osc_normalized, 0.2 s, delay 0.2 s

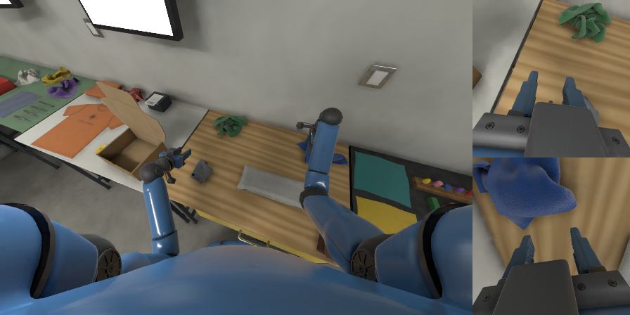R 600 -369 908, 16 -4 -99, -96 22 -17, 57. L 550 251 928, 82 -22 -53, -26 -96 0, 40. Base. Head 0 56. Camera 101 0 1542, 56 0 -83, 0 -100 0

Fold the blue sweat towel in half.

[0.144, -0.059, -0.081, 0.027, 0.093, -0.099, -0.20, 0.000, 0.000, 0.000, 0.000, 0.000, 0.000, 0.15, 0.000, 0.000, 0.000, 0.000, 0.000]
